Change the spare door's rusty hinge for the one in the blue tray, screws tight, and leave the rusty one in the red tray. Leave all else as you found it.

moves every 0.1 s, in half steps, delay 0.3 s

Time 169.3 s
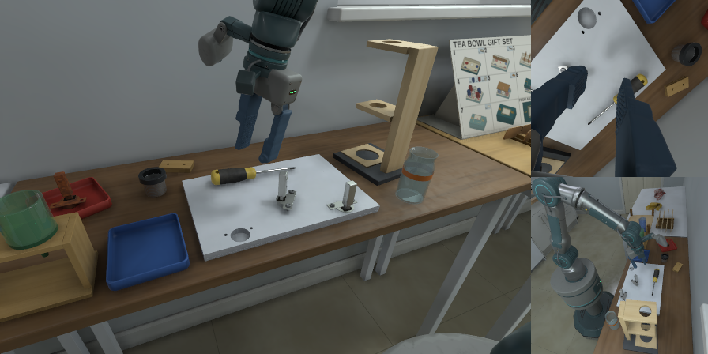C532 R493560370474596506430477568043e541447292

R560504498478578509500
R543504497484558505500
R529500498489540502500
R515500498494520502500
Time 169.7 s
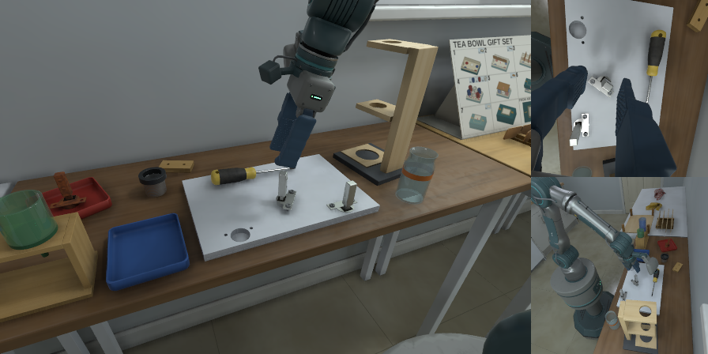C532 R510562370469595507501493600043e547445290

hold
hold
hold
hold
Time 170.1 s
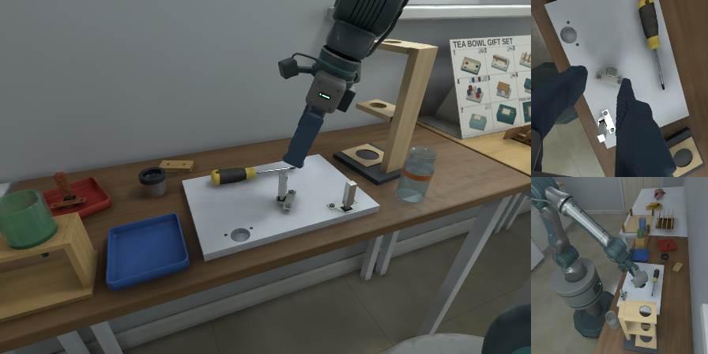C532 R515562370468594508526500597043e549445289

hold
hold
R498498497
hold
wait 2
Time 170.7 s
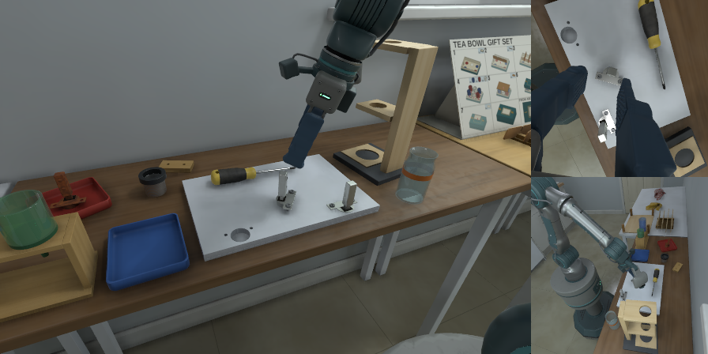C532 R515562370468595508525500597043e549445289

R493514500500502500494
R487532501502502499492
R481548503
R481552503
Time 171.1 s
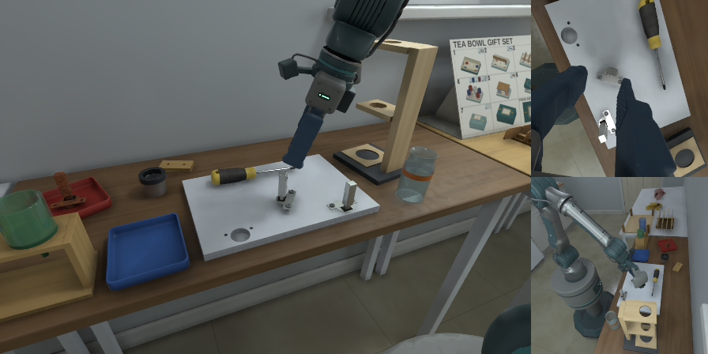C532 R514563370468594508526500597043e548445290

R479554501500502500500
R481550500500502500488
R485538495
R490526492
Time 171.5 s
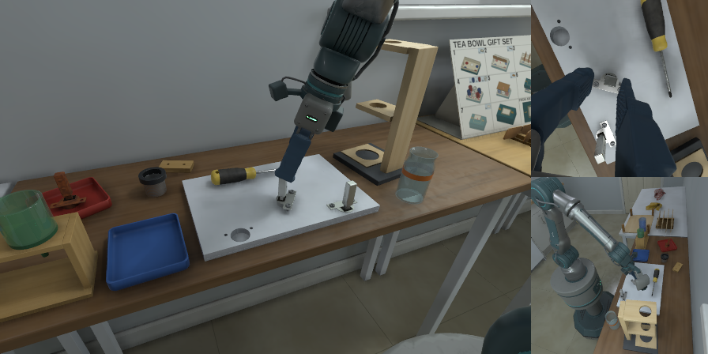C532 R511572370469595509526500597035e546447295

hold
R498502497
hold
R499498498500500500486
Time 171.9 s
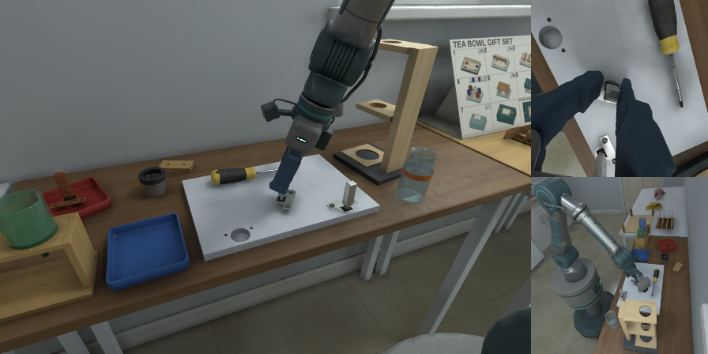C532 R508580370469595509527500596023e544449301

hold
hold
hold
hold
hold
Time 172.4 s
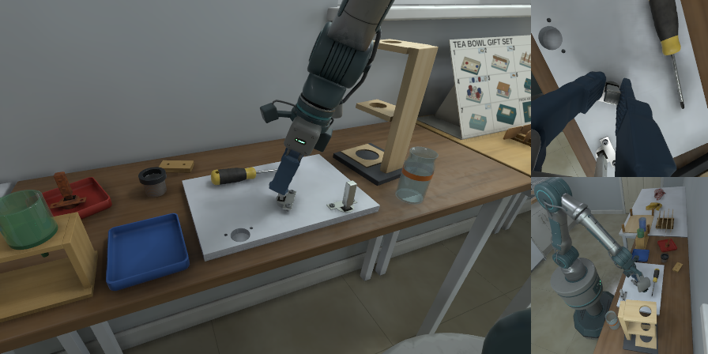C532 R508580370469595509527500596017e544450301

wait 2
R501480497
R501462497500498500500
R498450497500494500500
R495452496502486499500
R485464488502466496500
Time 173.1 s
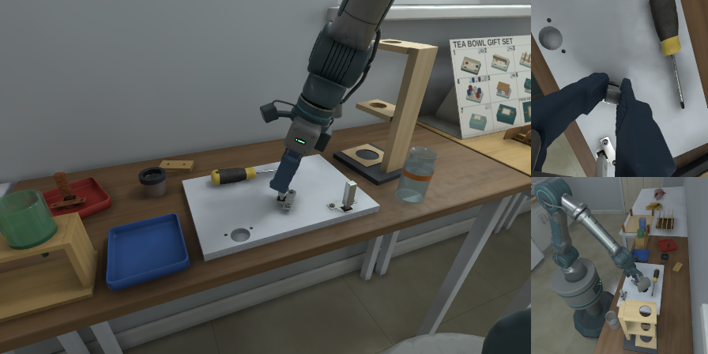C532 R508578370469595509527500596016e544449299

R477474482503442493500
R468484475504418491500
R465490470504402491500
R461492468503396493500
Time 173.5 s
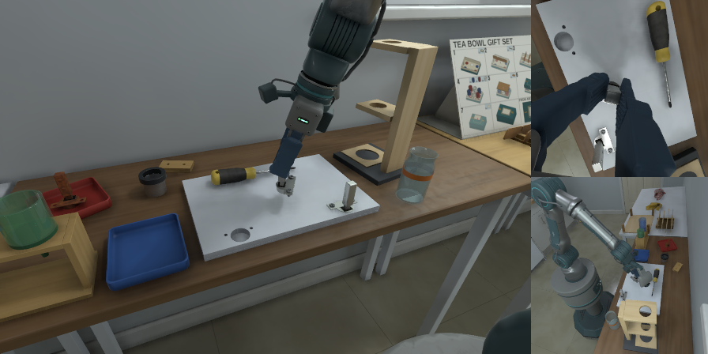C532 R506570368470595505511498599016e544447295

R460494466501394494500
R461496468498396497500
R461498468496396498500
R462498470493396497500
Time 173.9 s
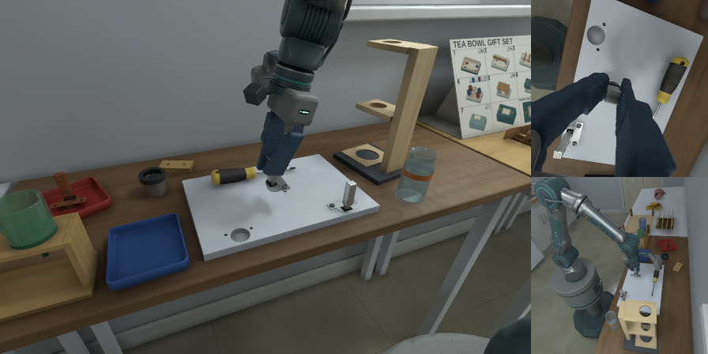C532 R499569363478597489446497584016e539449299

R462498470493396497500
R465500470490398499500
R466506472488406500500
R474518478488428500500
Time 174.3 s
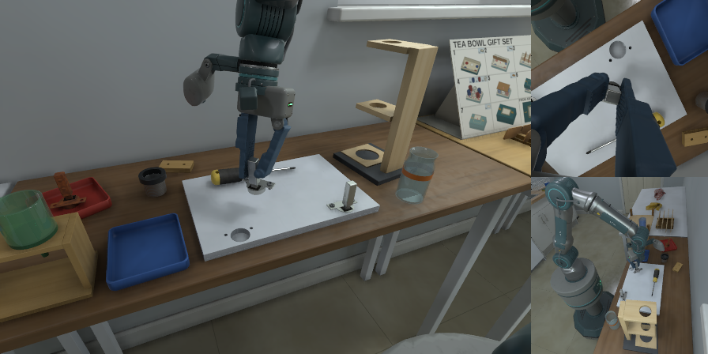C532 R491568357494597476403501526016e531453304

R484528486493454500500
R496536493496480500500
R501534497
R502520499
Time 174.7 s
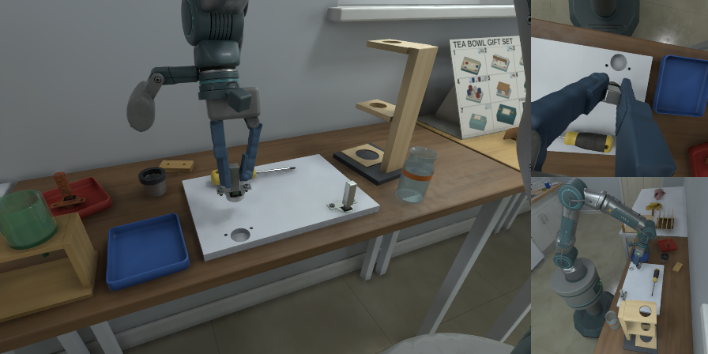C532 R485571352511595470405501468016e522457307

hold
hold
hold
hold
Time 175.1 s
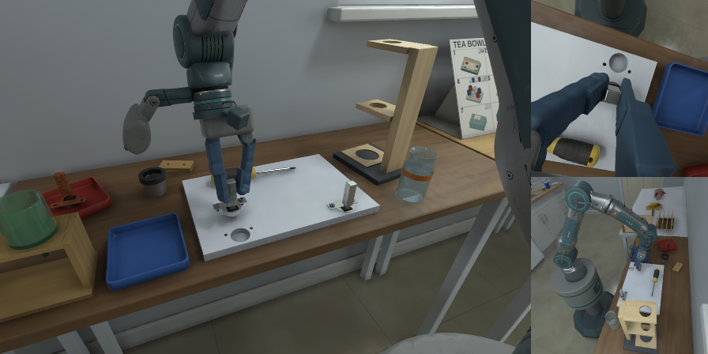C532 R485577352512594470407500463016e521459309

hold
R502498499
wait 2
R507500489500492500500
R511500476500484500500
R516500466502478499500
R517500463502478499500
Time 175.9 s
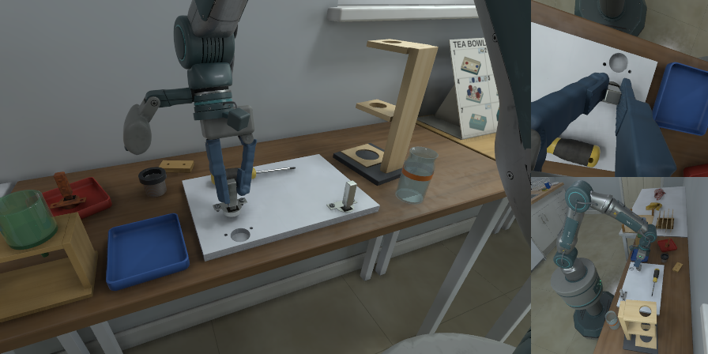C532 R485577352512595470407500463016e521459309

R519502462500478500500
R517502463498478501500
R516500469498480501500
R513498475500484500500
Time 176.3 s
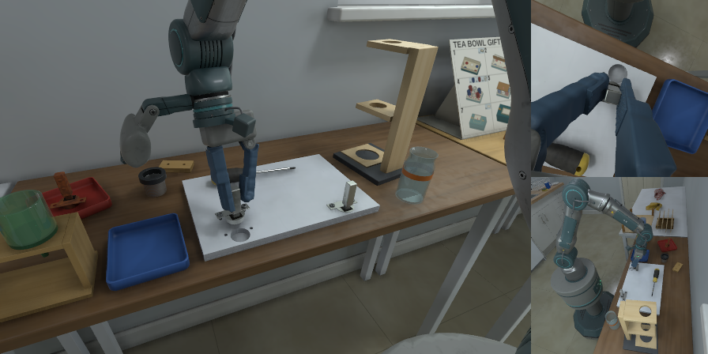C532 R488578346517595473413501450016e521456304

R508498486
R503498493500496500500
R502504499
R502510499
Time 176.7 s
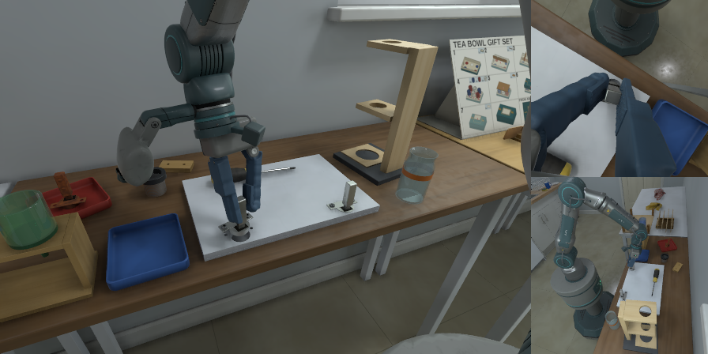C532 R490578340520595475421500439016e522454301

R502512499
R499510498
R499506498
hold
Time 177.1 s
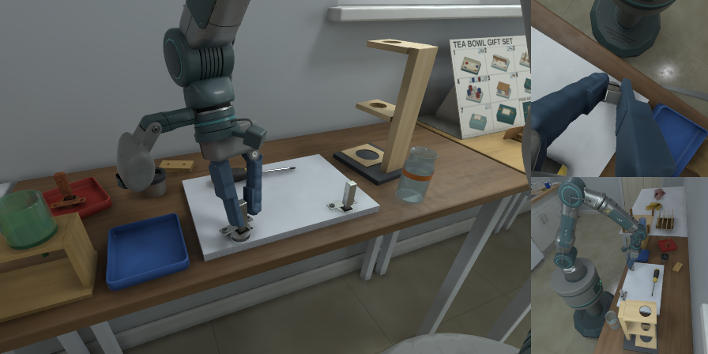C532 R491580340520595474421500439016e522455302

R502498499
hold
hold
R500498500500508500500
